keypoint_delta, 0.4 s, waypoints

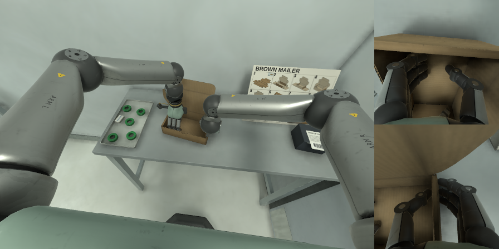R 124 586 471, 17 78 60, 95 3 -30, 11, tips 0 -18 144, 23 11 146, 0 11 146, -23 11 146. L -50 600 485, 2 100 -1, 31 0 95, 36, tips 0 27 145, 23 -27 146, 0 -26 147, -23 -26 147. Base. Camera 620, 0 78 63, 100 0 0

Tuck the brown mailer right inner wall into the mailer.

R500501501510501495489501502t500528485i500486494m500484493r500483493 L497516497508500505504501497t500504501i500487505m500499500r500501500 B500500500
